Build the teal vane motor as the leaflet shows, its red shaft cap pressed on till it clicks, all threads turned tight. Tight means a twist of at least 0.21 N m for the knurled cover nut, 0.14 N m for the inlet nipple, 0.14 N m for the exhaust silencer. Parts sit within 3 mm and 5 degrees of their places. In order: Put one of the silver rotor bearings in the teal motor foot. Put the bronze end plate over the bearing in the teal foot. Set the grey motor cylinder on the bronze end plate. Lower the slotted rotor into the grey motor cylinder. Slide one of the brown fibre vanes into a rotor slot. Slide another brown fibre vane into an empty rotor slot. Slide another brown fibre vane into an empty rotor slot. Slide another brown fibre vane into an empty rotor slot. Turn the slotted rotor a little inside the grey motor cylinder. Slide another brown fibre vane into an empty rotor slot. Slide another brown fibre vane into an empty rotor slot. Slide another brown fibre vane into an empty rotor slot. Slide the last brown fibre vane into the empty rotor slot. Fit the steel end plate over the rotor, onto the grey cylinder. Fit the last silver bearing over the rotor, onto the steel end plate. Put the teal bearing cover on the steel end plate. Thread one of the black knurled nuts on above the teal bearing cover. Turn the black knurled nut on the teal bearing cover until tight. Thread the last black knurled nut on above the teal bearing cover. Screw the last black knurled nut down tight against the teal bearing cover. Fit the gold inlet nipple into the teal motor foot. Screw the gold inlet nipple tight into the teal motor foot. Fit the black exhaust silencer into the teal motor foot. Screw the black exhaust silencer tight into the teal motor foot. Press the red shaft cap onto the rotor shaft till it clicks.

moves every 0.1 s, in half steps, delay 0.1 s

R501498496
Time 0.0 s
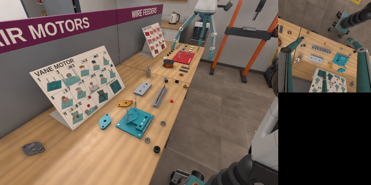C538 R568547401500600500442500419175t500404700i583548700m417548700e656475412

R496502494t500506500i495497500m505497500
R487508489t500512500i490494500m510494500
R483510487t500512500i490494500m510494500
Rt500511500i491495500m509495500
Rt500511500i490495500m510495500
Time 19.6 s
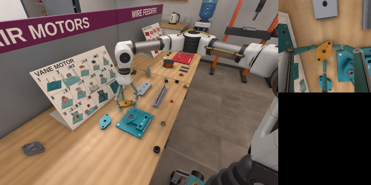C538 R487626392500600500542500409073t500457699i537521699m463522699e572544419

Rt500502500i498499500m502499500
Rt500505500i496498500m504497500
R501500498
Rt500504500i496498500m504498500
Rt500500501i500499500m501500500
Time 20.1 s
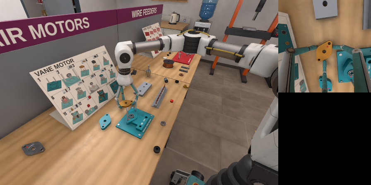C538 R487626392500600500542500409066t500461699i534520699m466519699e572544419

Rt500506499i493496499m507496499
Rt500514497i483490496m517490496
Rt500521495i474485493m526485493
Ri477486493m524485493
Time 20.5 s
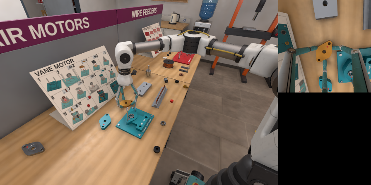C538 R487627392500600500542500409057t500464699i529518699m471518699e572545419

Rt500516497i482487495m519487495
Rt500513497i486488496m514488496
Rt500511498i489490497m511489497
Rt500510499i491491498m510490498
Rt500510499i491492498m509491498
hold
Ri492492498
Rt500510498m508491497
Rt500509498i493492498
Rm507492498
R501492496t500512498i492491498m509491498
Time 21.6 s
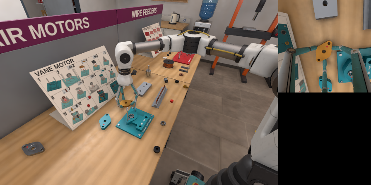C538 R487627392500600500542500409057t500463699i529517699m471517699e572545419

R501464496t500514498i489490497m511490497
R501432496m512489497
R499396497t500513498i489490497
R500376496500494500500i490490497m511490497
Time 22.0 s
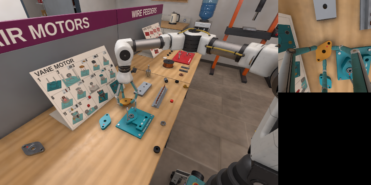C538 R487621392500600500541500409057t500463699i529517699m471517699e572543419

R501378492500464500500t500512498m509490497
R504392484501426498500i491490497m509491497
R507414477501388498500i491491498e500460494
R509430471500366500500e495464492
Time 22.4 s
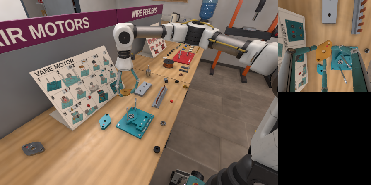C538 R487604391500600500560500420057t500462699i530516699m471516699e572534419

R510446468500354500500i491490498e498476495
R511454466500348500500
R512464464500346500500
R512470464500346500500t500512498i491491497m508491498
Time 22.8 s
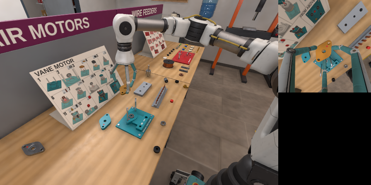C538 R489596387500600500599500486057t500462699i530516699m471516699e572529418

R510474463500346500500
R512478462500346500500
R512482462500344500500
R510484461500344500500i493491498m508490498
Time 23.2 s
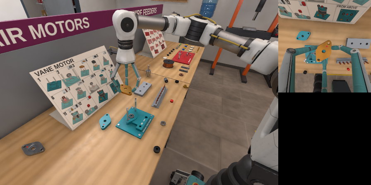C538 R491592381500600500577500564057t500462699i529516699m471516699e571529417

R513486460500344500500
R512488457500346500500
R514490452500346500500
R515494448501346498500
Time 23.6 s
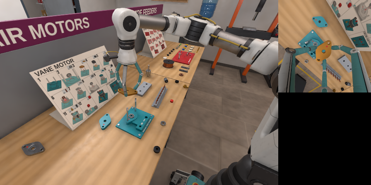C538 R492590375500600500503500600057t500462699i530516699m470516699e571529417

R518500443501346498500t500511498i493492498m507491497
R518508441499354497500
R515522450498382499500
R512532464498414499500t500512498i493491498m508490498
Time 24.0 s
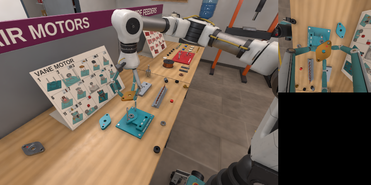C538 R495591368500600501436500577057t500462699i530516699m470516699e569530415

R506528479500450500500t500514497i491490497m509489497
R504516489500476500500t500514498
R502504494
hold
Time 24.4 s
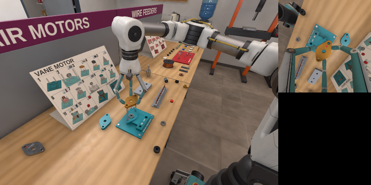C538 R496595364500600500412500547057t500462699i529516699m470515699e568533415

hold
hold
R501502498500500500500
R501508498500498500500
R501516498
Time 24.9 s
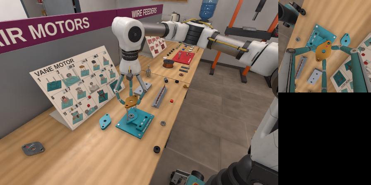C538 R496596364500600500412500547057t500462699i529516699m470515699e568533415

R501522498i492489498e501510503
R501538498e504516506
R501552498
R501566498
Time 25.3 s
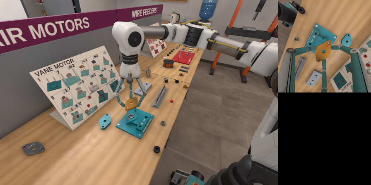C538 R496600364500600500411500546057t500461699i530515699m471515699e568535415

R501570498i492490497m508491498
R501572496
R501570496
R501558496
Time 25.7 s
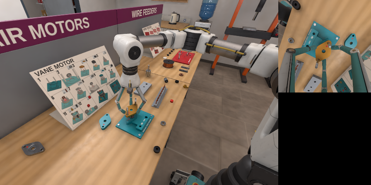C538 R496612364500600500411500546057t500461699i530515699m471515699e568540416

R501542498
R501522496
R501510498
hold
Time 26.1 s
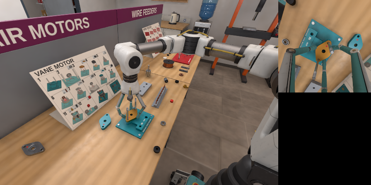C538 R496619364500600500411500546057t500461699i530515699m470515699e568545416

hold
R501500498t500510498i495493498m506493498
Rt500504500i498498500m502498500
Rt500499500i501500500m499500500
Rt500499500i501501500m499501500
Rt500498500i502501500m498501500
Rt500498500i502501500m498501500
Rt500496500i505503500m494503500
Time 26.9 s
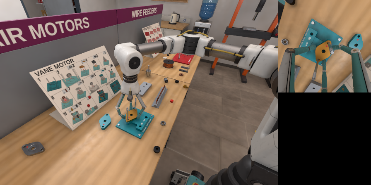C538 R496619364500600500411500546062t500459700i532516699m469517699e568545416

Rt500497500i505504500m494504500
Rt500499500
Rt500502500i502502500m499502500
R501492496
R501464496t500501500
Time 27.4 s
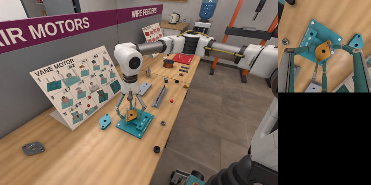C538 R496620364500600500411500546073t500456699i537520699m463520699e568545416

R499430497
R499398497
R500382496i500501500
R499388497500502500500
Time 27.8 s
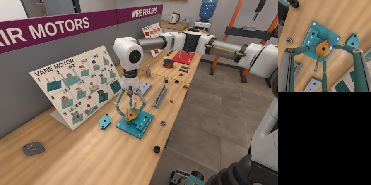C538 R496612364500600500411500546072t500457699i537521699m463521699e568541416

R492404499500508500500
R458436510500538500500
R419466521500574500500
R393498528501610498500
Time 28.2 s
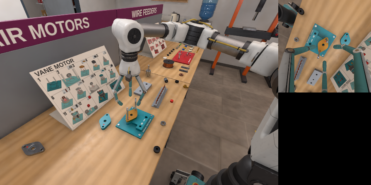C538 R494596365500600500414500551072t500457699i537521699m463521699e567533414

R385522531503634499500
R391546529502646501500
R399564528504646501500
R419574523503624503500
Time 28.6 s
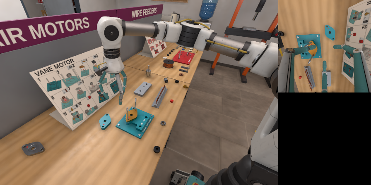C538 R477597369501600499462501592072t500457699i537521699m463521699e558533404

R440576518503596503500
R466556511503558503500
R485532505501530503500
hold
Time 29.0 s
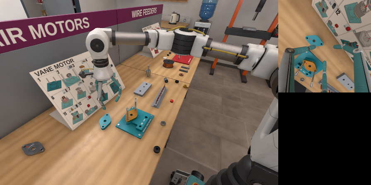C538 R466609373501600500519500598072t500457699i537521699m463521699e552539395

hold
hold
hold
hold
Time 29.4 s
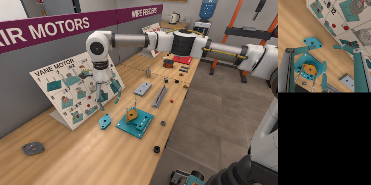C538 R465610373500600500524500597072t500457699i537521699m463521699e552540395

B500500501
B499501507
B497503520
B495505534
B493507548
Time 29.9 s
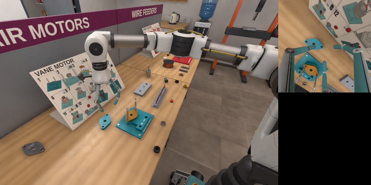C538 R464610369500600500522500598072t500457699i537521699m463521699e550540393

R498498493 B491509559
B490510569
B489510575
B488510578
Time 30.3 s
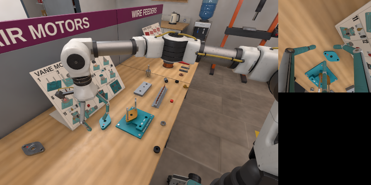C538 R456611339500600500506500600072t500457699i537521699m463521699e537540376

B488510578
B489510575
B490510568
B491509559
